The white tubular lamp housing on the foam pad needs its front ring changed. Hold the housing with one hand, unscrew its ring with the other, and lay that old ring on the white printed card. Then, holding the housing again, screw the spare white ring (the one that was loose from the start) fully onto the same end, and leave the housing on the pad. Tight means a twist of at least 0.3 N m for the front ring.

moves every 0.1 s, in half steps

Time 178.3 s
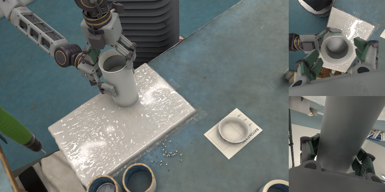C557 R463659368584500445555500584089e347632469 L463633370501600500596499472099e553572415

L502498502500412500500e492488503
L502498502500412500500
L502496502500412500500
L502496502500412500500e492488503
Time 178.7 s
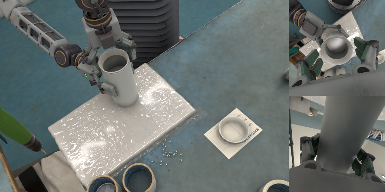C557 R463659368584500445555500584089e347632469 L463633370500600501591499542099e552569416

L502496502500412500500
L502496502498412500500
L502498502500412500500
L502496502500412500500e490486505
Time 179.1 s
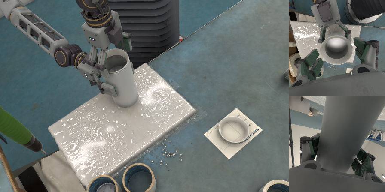C557 R463659368584500445555500584089e347632469 L463633370500600501555500584099e552566417

L502496502500412500500e483470511
L502496502500412500500e475452520
L502494502500414500500
L502496502500440500500e483478509
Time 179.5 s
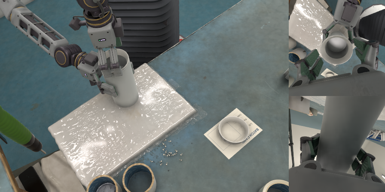C557 R463659368584500445555500584089e347632469 L463633370500600501494499600099e549558421

L502498502500474500500
hold
hold
L502496502498500500481
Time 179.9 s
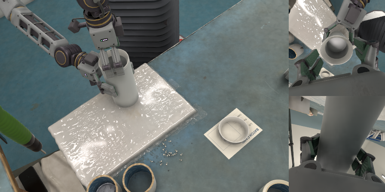C557 R463659368584500445555500584089e347632469 L463633370500600501483499598099e548556422

L502496502
hold
hold
L502498502502504500500
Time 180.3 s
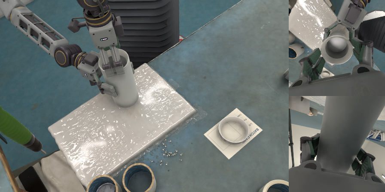C557 R463659368584500445555500584089e347632469 L463633370500600500483500598088e548556422

L502498502502528500500
L502498502500562500500
L502500504500582500500e505524488
L502500502502586500500
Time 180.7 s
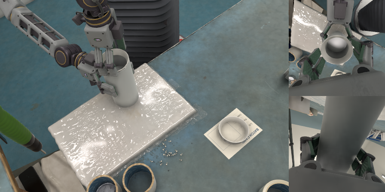C557 R463659368584500445555500584089e347632469 L463633370500600500527500596088e549559420

L502500502502586500500e503524490
L504500502502588500500
L502500502500588500500
L502500502500588500500e501522490
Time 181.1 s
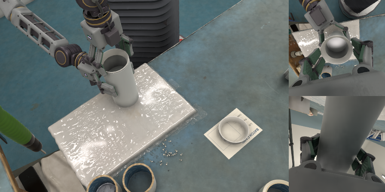C557 R463659368584500445555500584089e347632469 L463633370500600500578500562088e551563419

L502500502502586500500
L502500502502586500500
L502500502500586500500e499520492
L504500504500588500500
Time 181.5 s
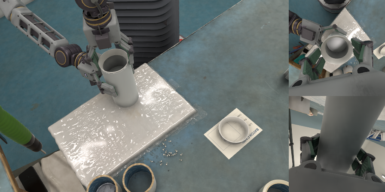C557 R463659368584500445555500584089e347632469 L463633370500600500600500505088e552567417

L502500504500588500500e498516494
L502500502500586500500
L502500502500586500500
L502500502500588500500e497520492
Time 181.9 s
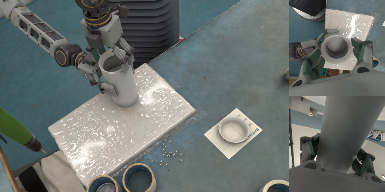C557 R463659368584500445555500584089e347632469 L463633370500600500584500445088e553570416

L502500502500588500500
L502500502500586500500e496516494
L502500502500586500500
L502500504500588500500e496512496
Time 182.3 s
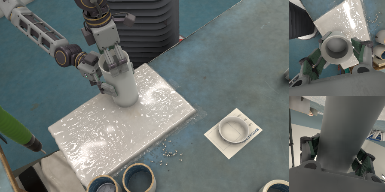C557 R463659368584500445555500584089e347632469 L463633370501600500535500406088e553573415

L502500504500588500500
L502500502500586500500
L502500502500586500500e496518494
L502500502500588500500
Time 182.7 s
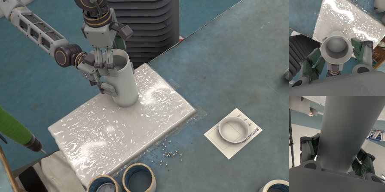C557 R463659368584500445555500584089e347632469 L463633370501600500474500404088e554575415

L502500504500588502500e498512496
L502500502500586502500
L502500502500576500500
L502500502500562500500
